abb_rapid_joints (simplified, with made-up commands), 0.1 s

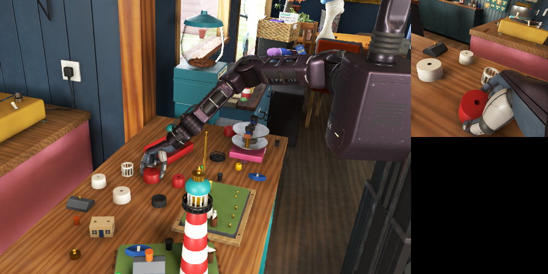R joints 77 44 -114 82 31 -21 110, 600 -175 22, 12 46 -88, 97 -25 0, 32, tips 12 9 105, 13 69 106, 6 37 60, -8 34 54, -18 33 48. Torso joints 737. Base. Camera 440 832 652, 0 -90 -44, -100 -2 5
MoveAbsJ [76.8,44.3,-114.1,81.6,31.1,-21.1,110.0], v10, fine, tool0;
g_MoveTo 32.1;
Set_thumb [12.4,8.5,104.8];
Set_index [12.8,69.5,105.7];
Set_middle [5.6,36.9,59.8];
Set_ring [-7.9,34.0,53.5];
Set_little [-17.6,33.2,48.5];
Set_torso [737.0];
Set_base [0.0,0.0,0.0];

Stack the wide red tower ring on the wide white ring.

g_MoveTo 17.1;
Set_thumb [13.4,23.5,102.8];
Set_index [13.8,54.5,103.7];
Set_middle [5.6,36.9,56.8];
Set_ring [-7.9,34.0,51.5];
Set_little [-17.6,33.1,47.2];
Set_base [-0.1,0.2,0.0];
